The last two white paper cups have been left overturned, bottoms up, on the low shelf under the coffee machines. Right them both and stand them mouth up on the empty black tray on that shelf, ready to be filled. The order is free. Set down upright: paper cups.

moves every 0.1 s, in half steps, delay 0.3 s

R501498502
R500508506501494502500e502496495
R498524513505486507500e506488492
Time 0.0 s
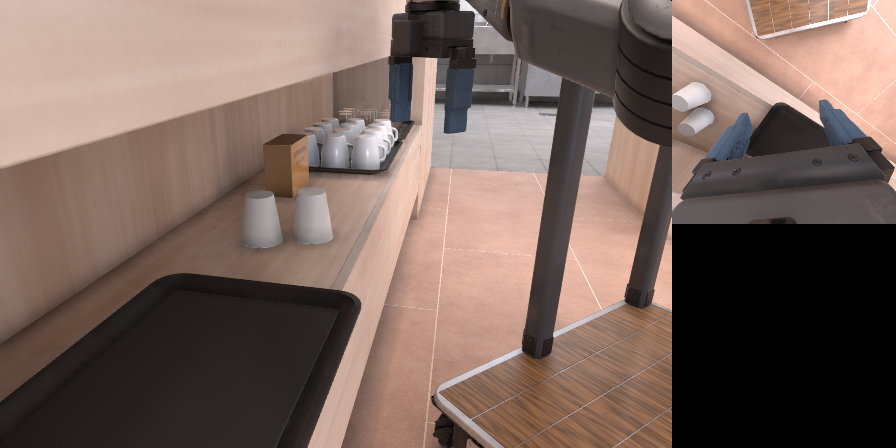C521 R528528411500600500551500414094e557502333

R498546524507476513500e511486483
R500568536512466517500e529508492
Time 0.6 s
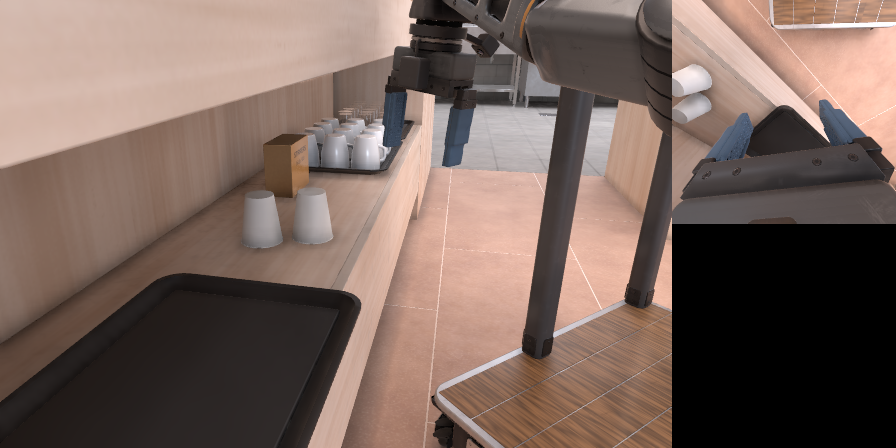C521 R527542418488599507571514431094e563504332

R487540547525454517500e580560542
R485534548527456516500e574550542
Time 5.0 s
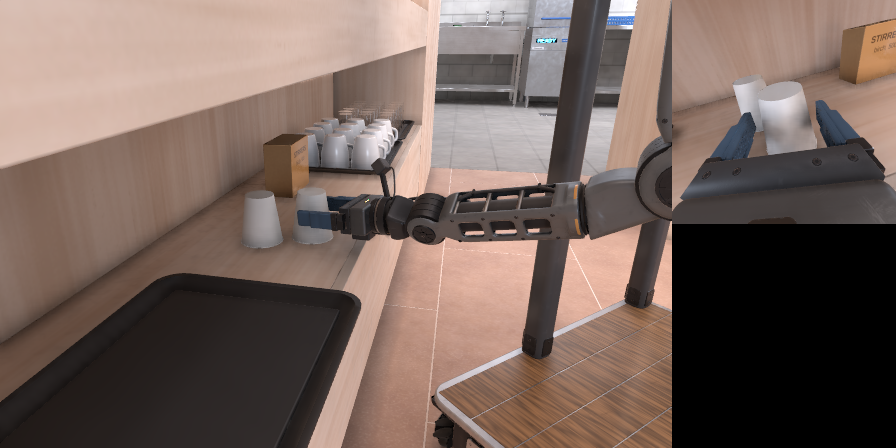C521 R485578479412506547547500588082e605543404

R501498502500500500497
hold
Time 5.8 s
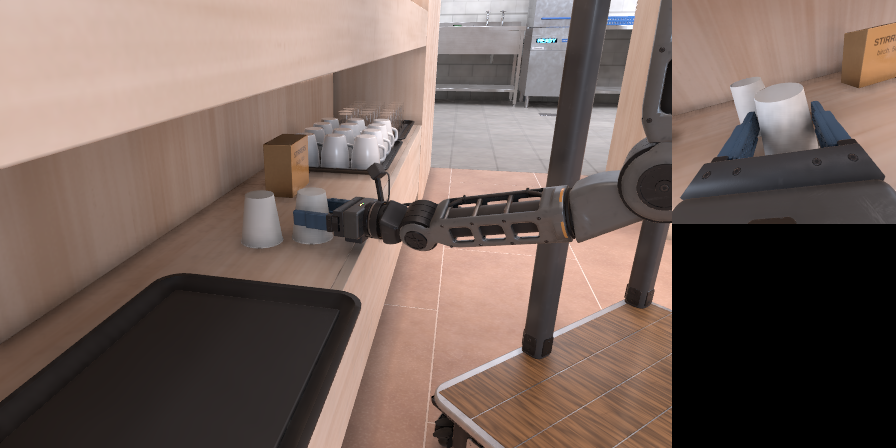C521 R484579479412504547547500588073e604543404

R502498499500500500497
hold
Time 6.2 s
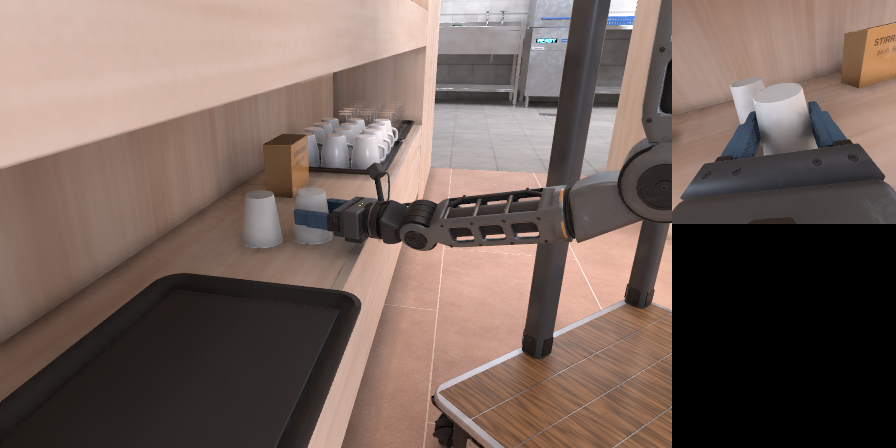C521 R484579479412504547547499588067e604543404

R516466490498500501497
R523454475
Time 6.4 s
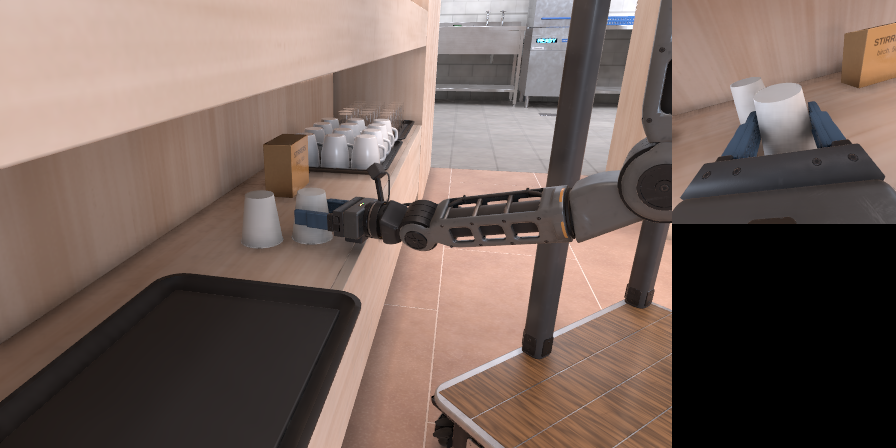C521 R484579479412504547547499588065e604543404

R526450459499498503500
R520458438488498508497
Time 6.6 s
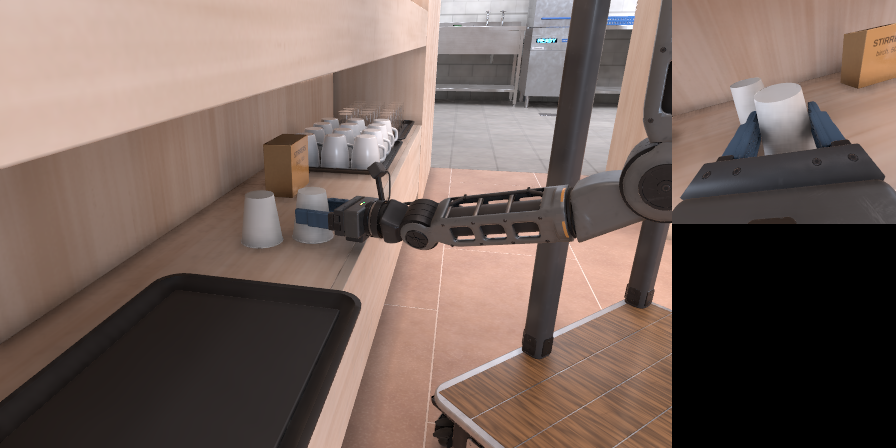C521 R485577479412504547547500588064e607542403

R514472421474498516500
R510482409457496523500
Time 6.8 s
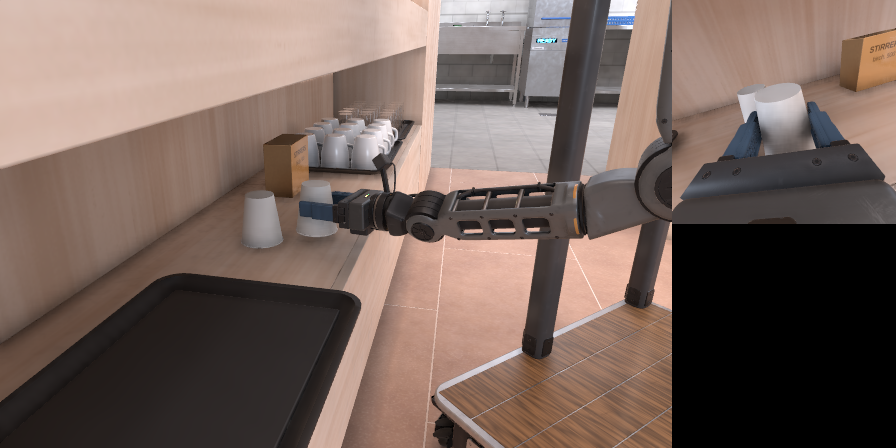C521 R487573477412504547547500588063e610542402

R509488404443496531497
R508490402432496537500
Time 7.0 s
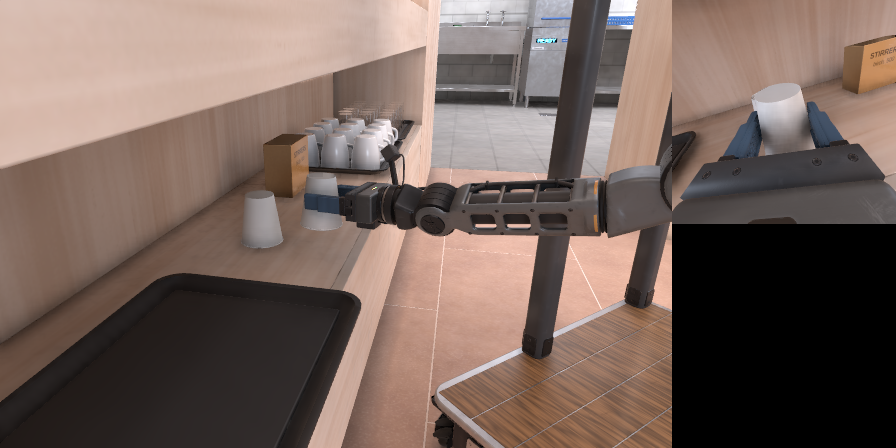C521 R489569470411504546546505588062e615541398

R506492402425496539500
R503494401420496539500
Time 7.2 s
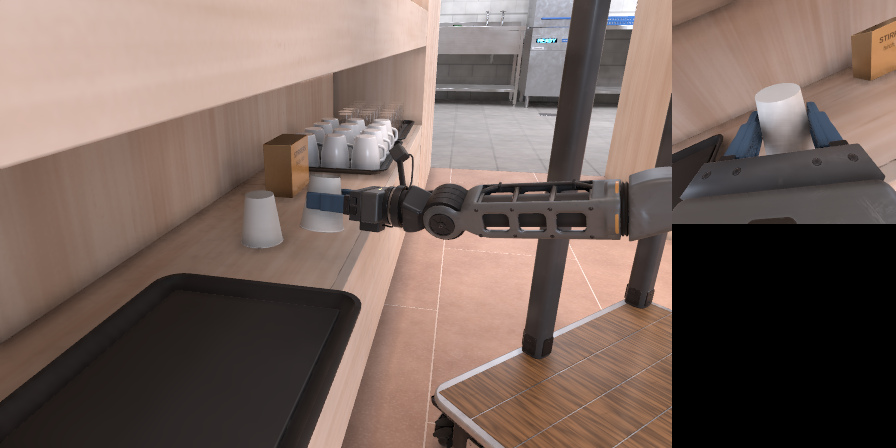C521 R490567460411503545544522587061e619540393

R500492403420496537497
R497494401422496536500
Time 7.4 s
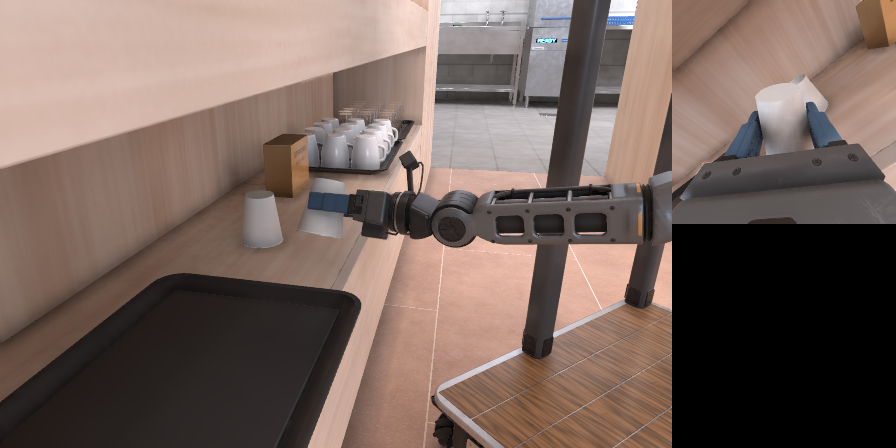C521 R491566447409502542536556575060e624537385

R495498402421494534500
R493500401419494535500
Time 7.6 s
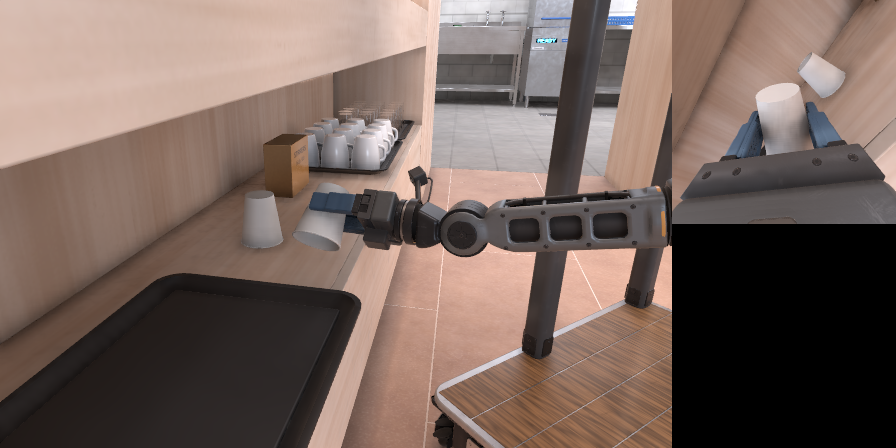C521 R492566439409502541528575560059e625536383

R489500402420494532500
R484502402418494531497
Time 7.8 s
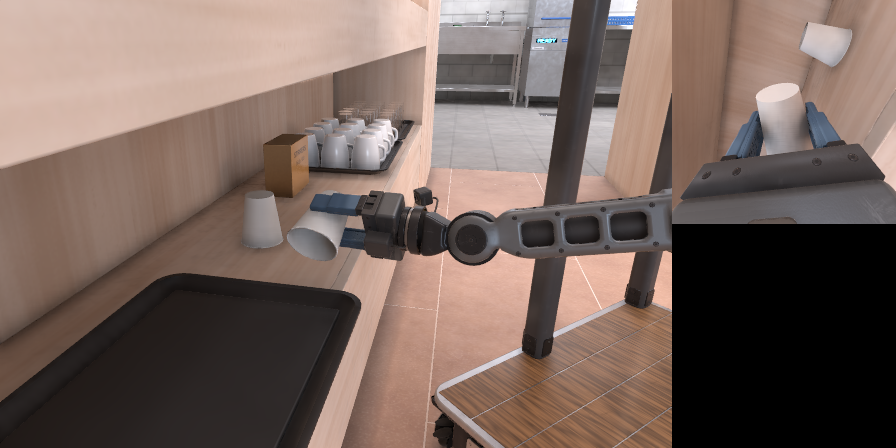C521 R491565425408501538512595528058e627534378

R481502403418494531500
R479504405419494529500
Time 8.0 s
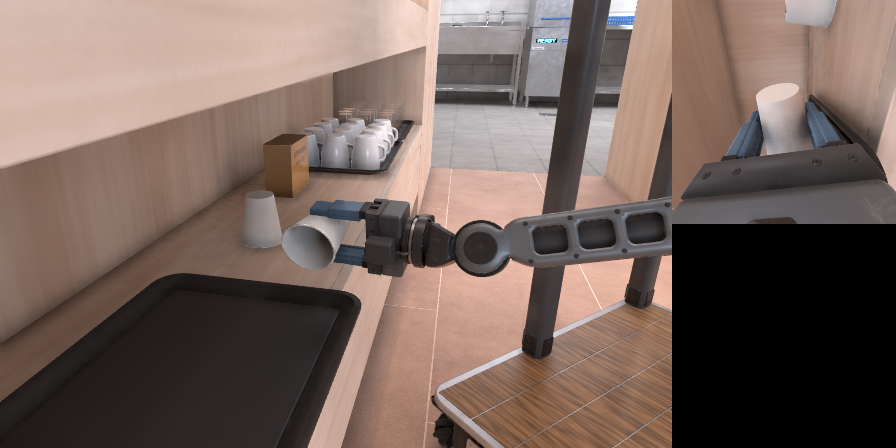C521 R490565417407501536503600505058e628534377

R478504406418494527500
R476504407418494527500
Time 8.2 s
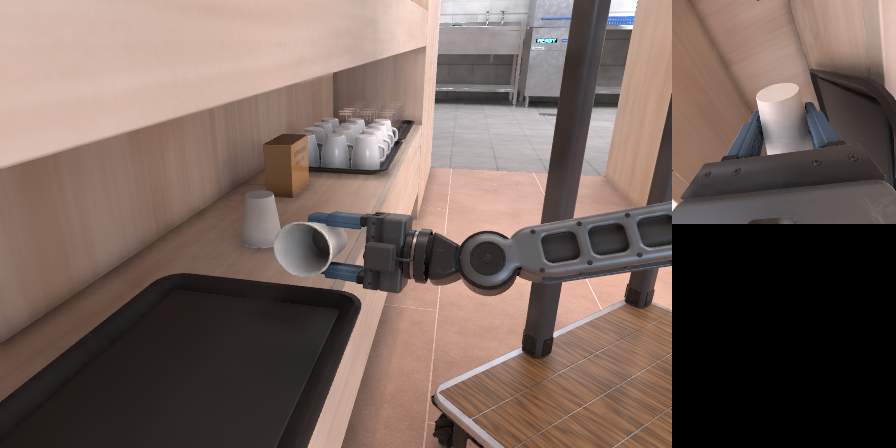C521 R488566403406500534488593466057e627534375

R474506407418494527500
R475506411423494523500
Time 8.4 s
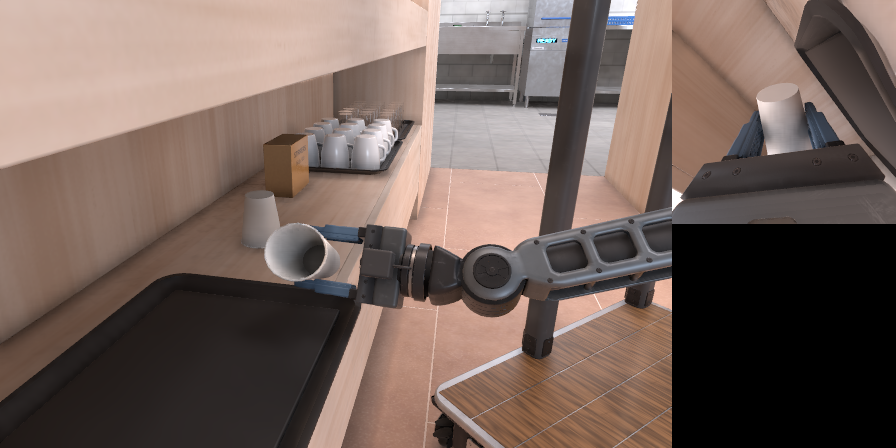C521 R486567396405500532482582445057e626534376

R478504421433494519497
R484502438446496515500
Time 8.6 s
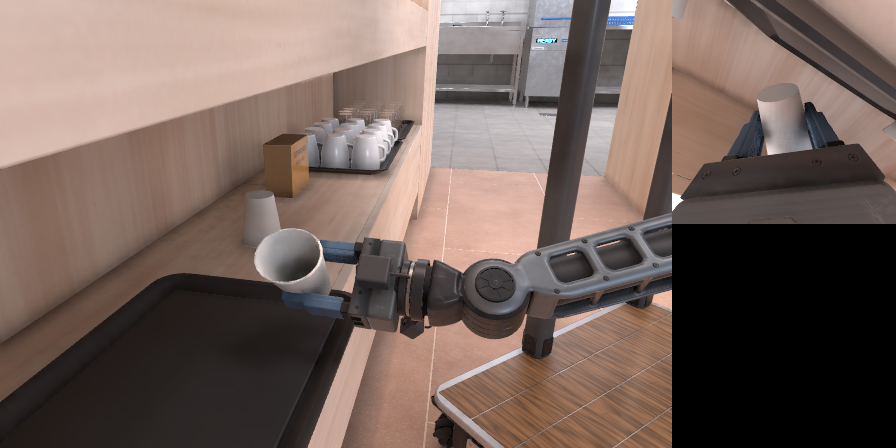C521 R484567385405500530476559423056e623535377

R489502457461496510500
R495500479480498505500
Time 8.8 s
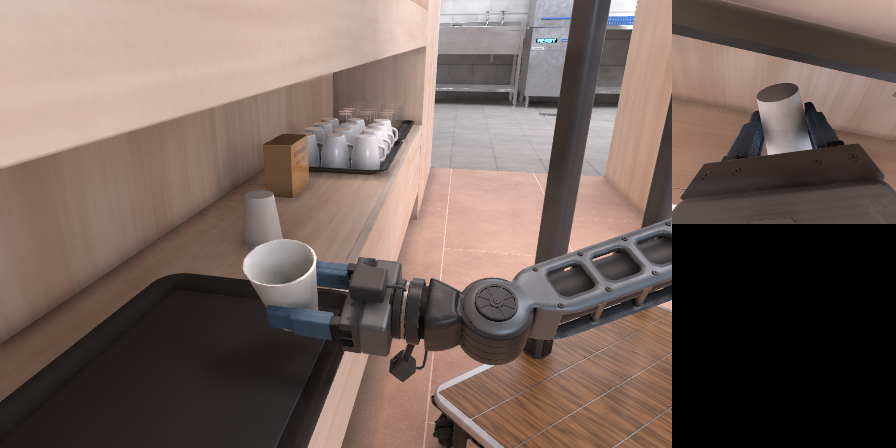C521 R480569373404500528473525407056e617538379

R498498494
R499496498500498500500
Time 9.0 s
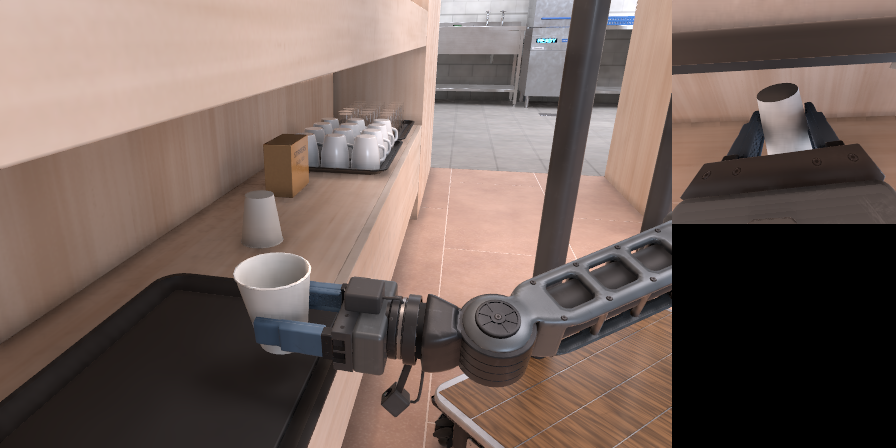C521 R479569367404500526474505404056e614538380

R500496500
hold
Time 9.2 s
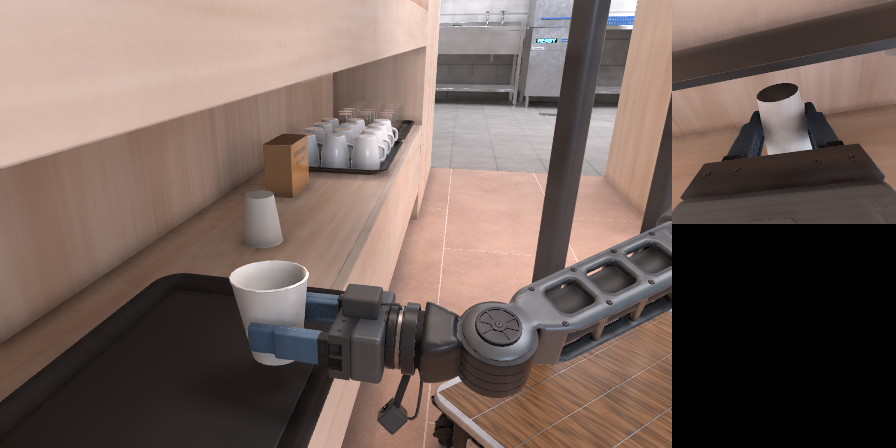C521 R478570365403500526474500403056e614539381

hold
R499510503
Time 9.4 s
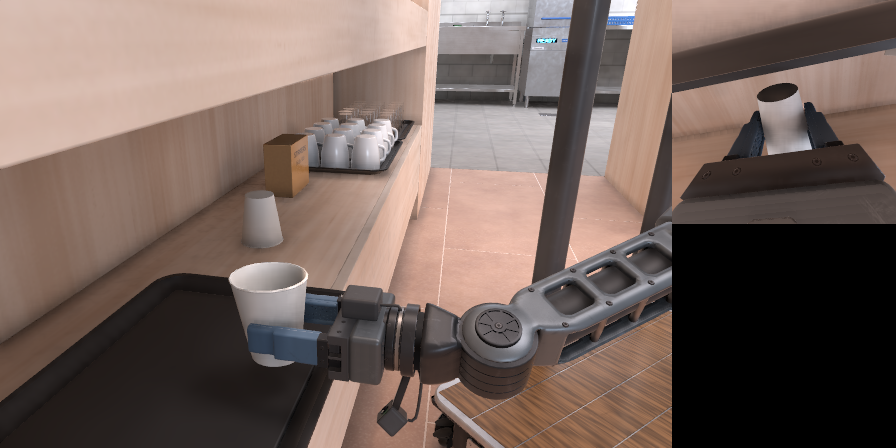C521 R478570365403500526474500403055e614539381

R495524504
R495530504
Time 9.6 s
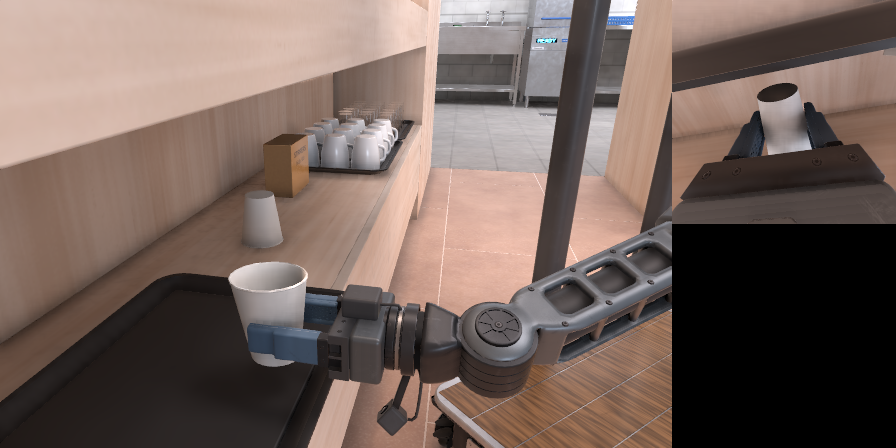C521 R478570365403500525475500403055e614539381

R497530503
R498526501
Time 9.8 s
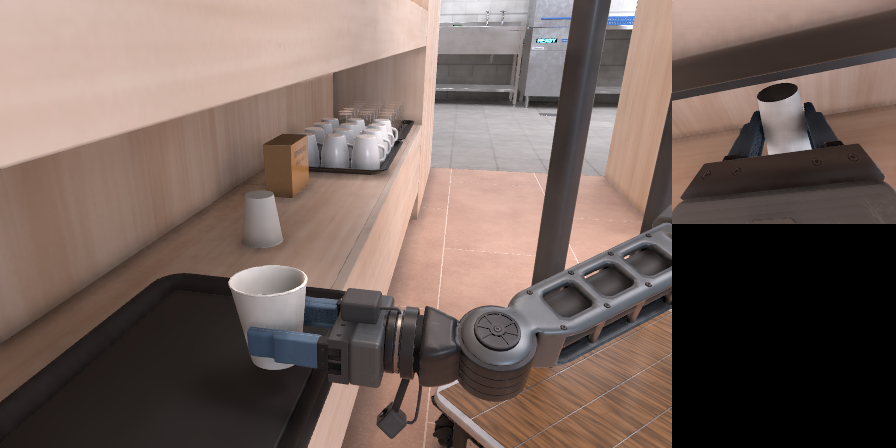C521 R478572365403500525475500403055e613539381

R499520503500500500539
R501510502
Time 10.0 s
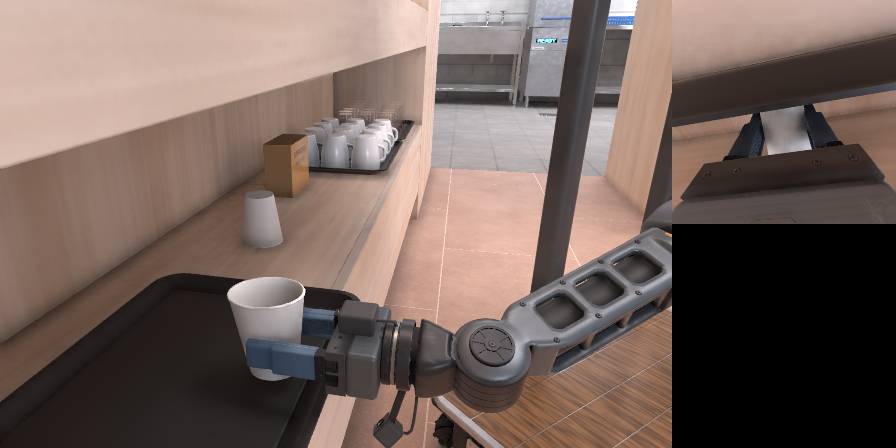C521 R477575365403500525475500403055e611540383

hold
hold
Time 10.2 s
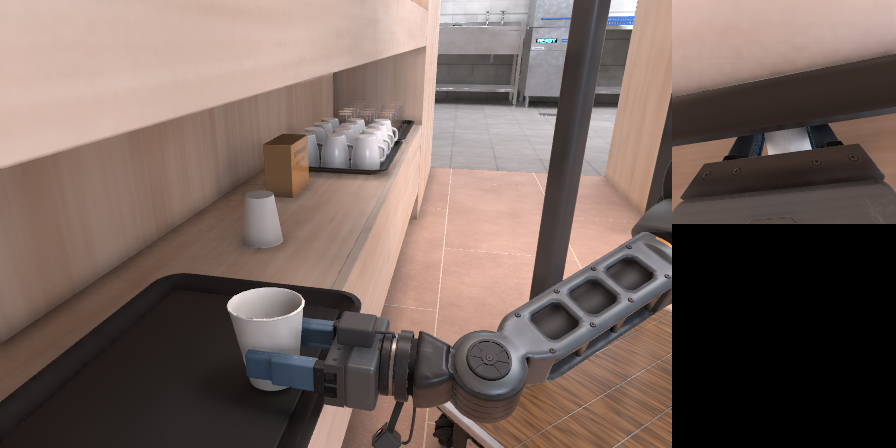C521 R477578365403500525475500403055e609540384

hold
hold
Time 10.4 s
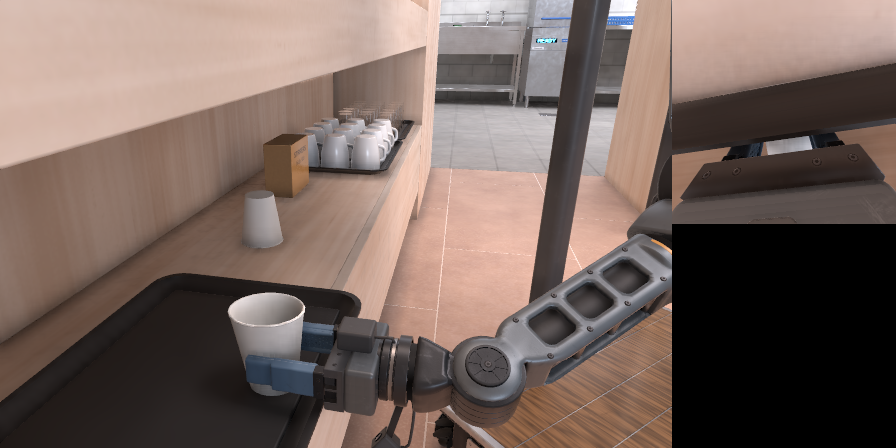C521 R477579366403500525475500403061e608540385

hold
hold
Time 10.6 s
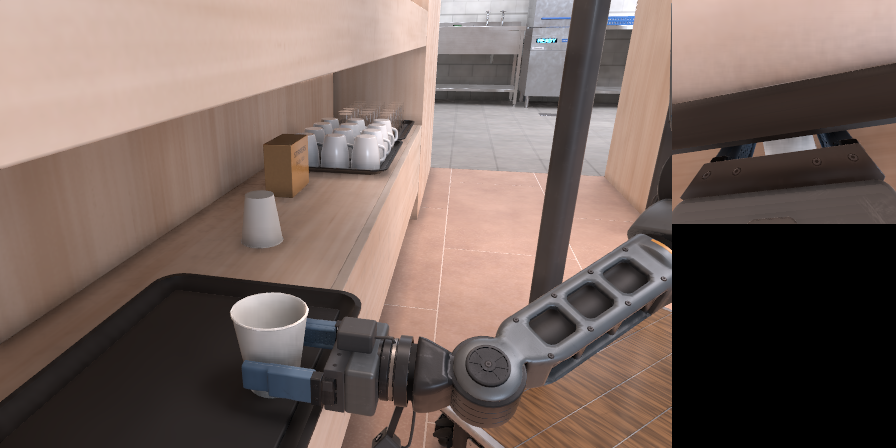C521 R477579365403500525475500403083e608540385

hold
hold
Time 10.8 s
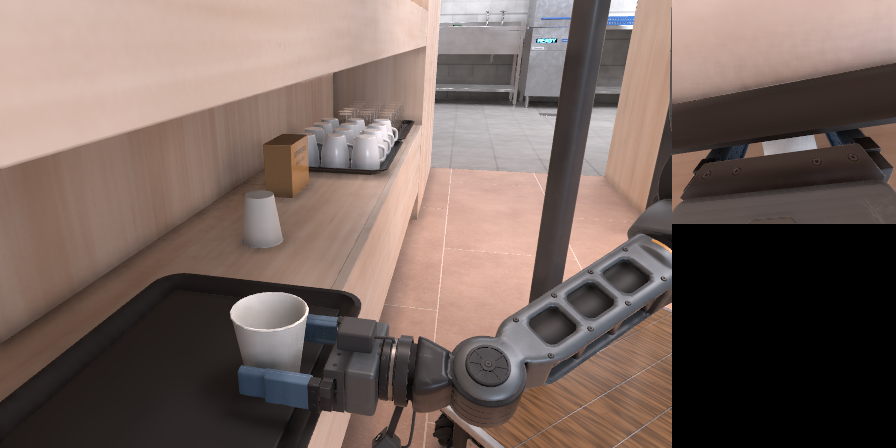C521 R477579366403500525475500403094e608540385

R518494496
R537490491
R558484484
R575478484
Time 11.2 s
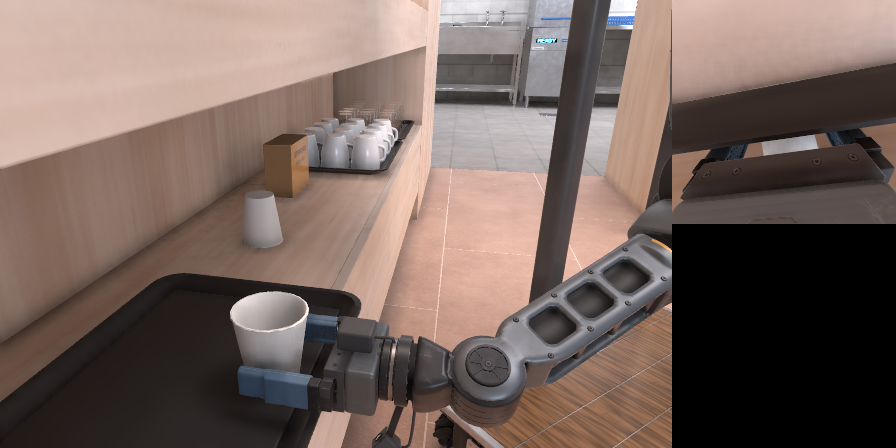C521 R477579366403500525475500403094e609540384

R583474501512502498500
R581472525527502493500
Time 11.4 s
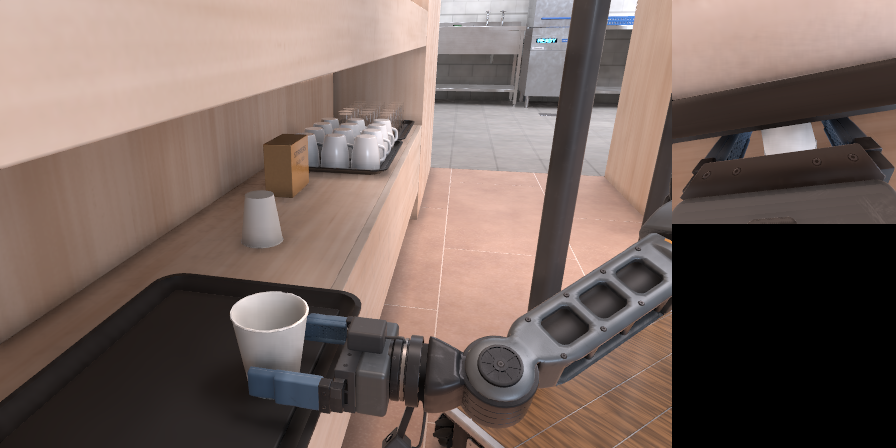C521 R482578364403500525475500403094e615539382

R562472557544504487500
R540472583555504483500
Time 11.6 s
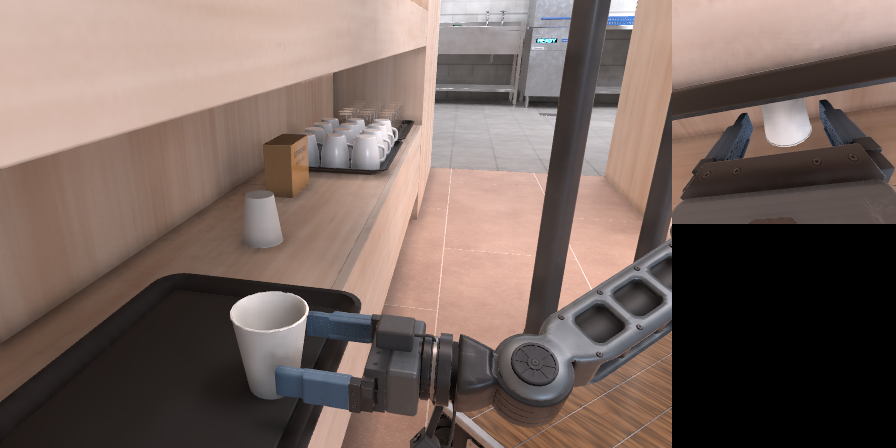C521 R491576362403500525475501403094e625536381

R528474596565504479500
R526474599572504477500
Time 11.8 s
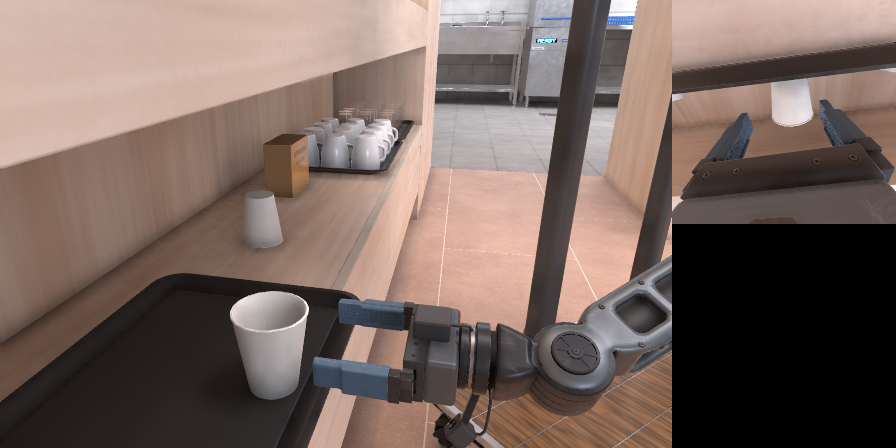C521 R497574365403501525475510404094e630534380

R520478599574504476500
R515480603574502474500
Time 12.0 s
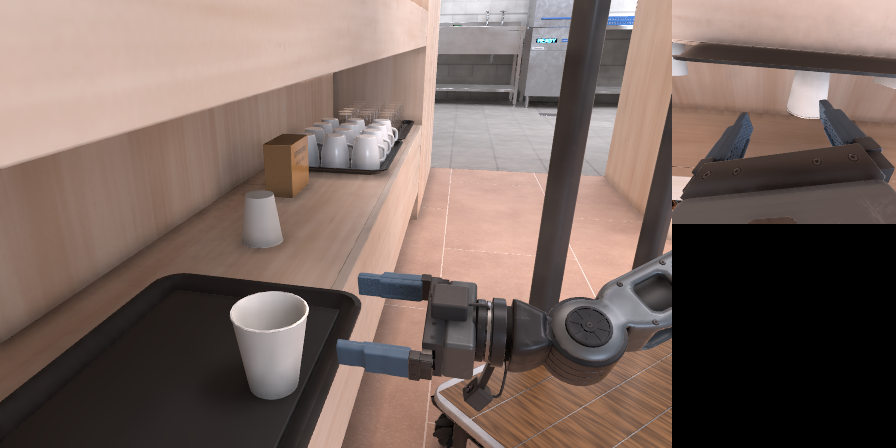C521 R503571376404502527475538411094e640529378

R506486602573502472500
R499490600573502472500
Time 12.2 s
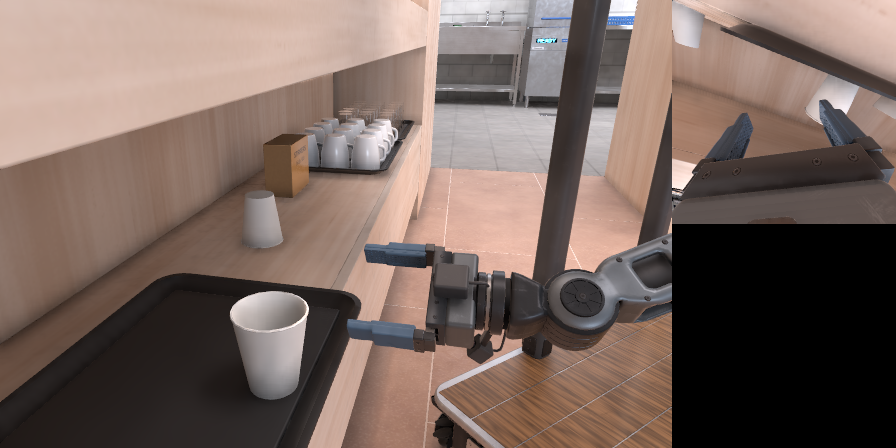C521 R505568387404503529479563426094e643527376

R488494600574500474500
R480496598573500472500
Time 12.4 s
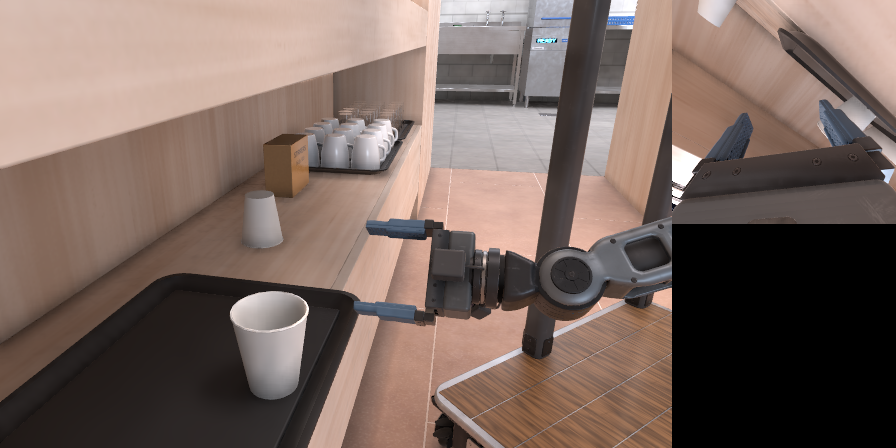C521 R506567395405504531484579441094e644526376

R471502593572500470500
R465506589572498470500
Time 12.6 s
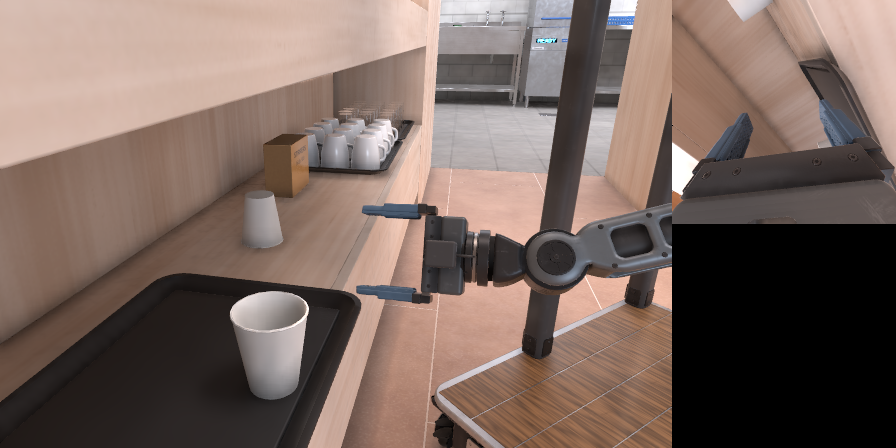C521 R506566406406505532494594465094e643526375

R462510584572498470500
R457510583572498470500
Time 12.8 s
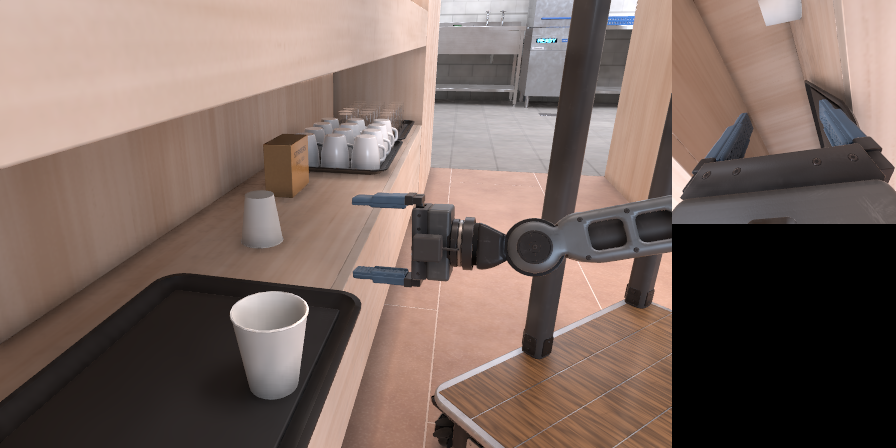C521 R504566417406506534504600493094e640529377

R457512583572496470500
R457512583572496468500
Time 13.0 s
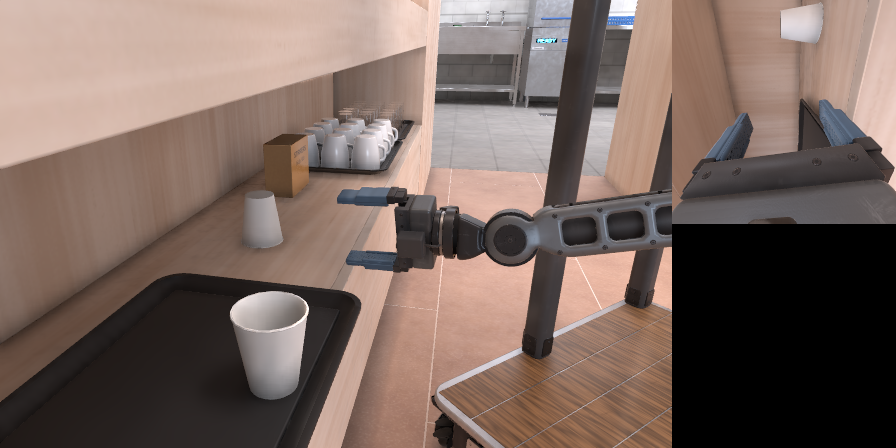C521 R499567429407507535518594528094e633533382

R456512581570496469500
R456512581570496469500
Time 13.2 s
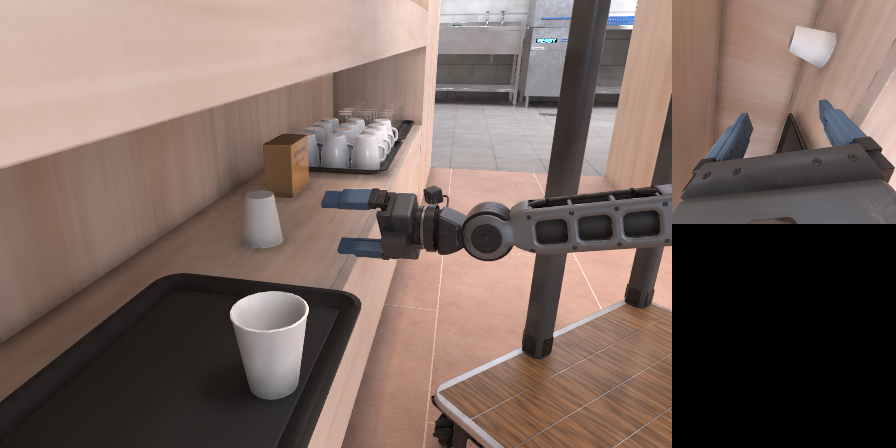C521 R495568435407508536525585547094e630535384

R458512579564498471500
R461510575556498474500
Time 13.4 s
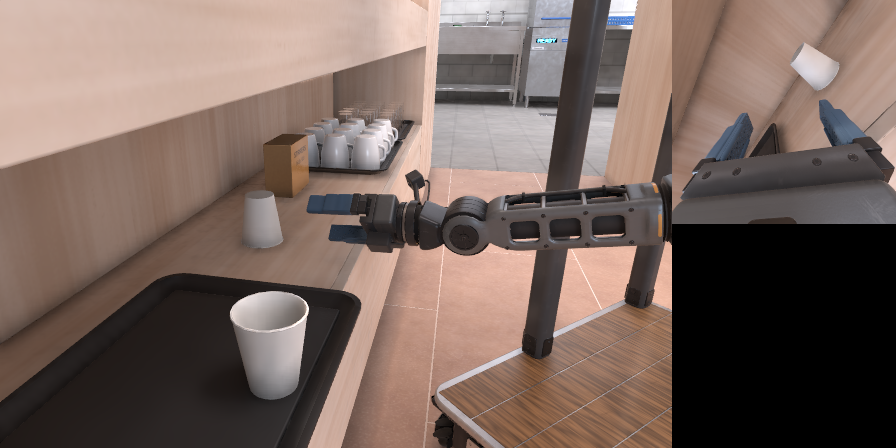C521 R489570447408509537535559573094e621539392

R470506559543498478500
R478504540531498485500
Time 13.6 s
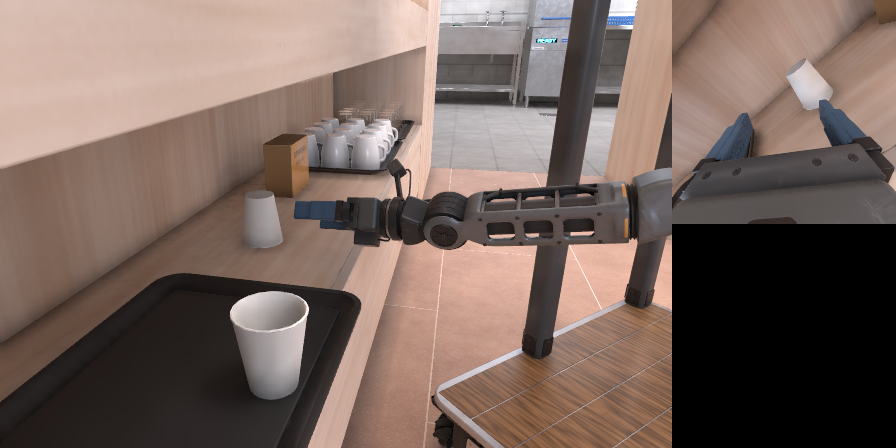C521 R484572456408509538539534586094e615541397

R490502520516498492500
R498498507
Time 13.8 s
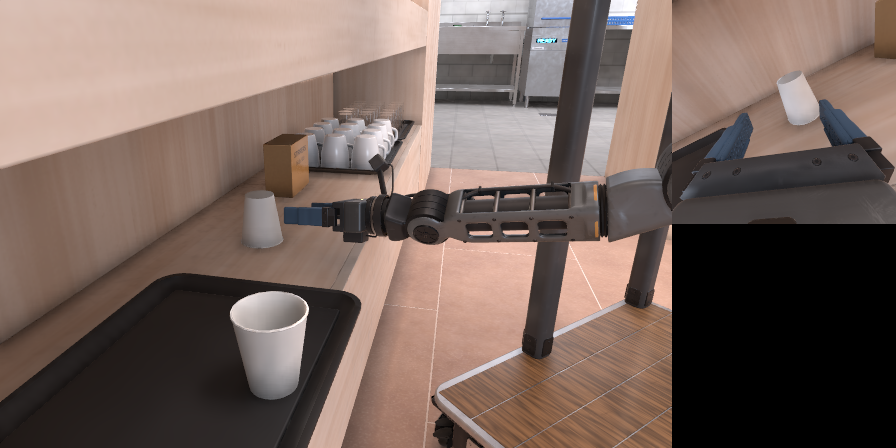C521 R481573462409509540541517590094e612542400

hold
hold
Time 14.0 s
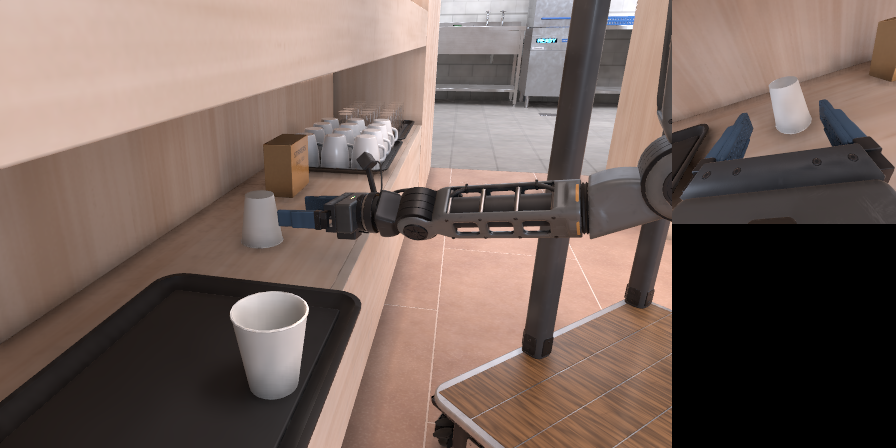C521 R478574467409510540540501591094e608542404

R487500507500502500497
R471504514501500502500
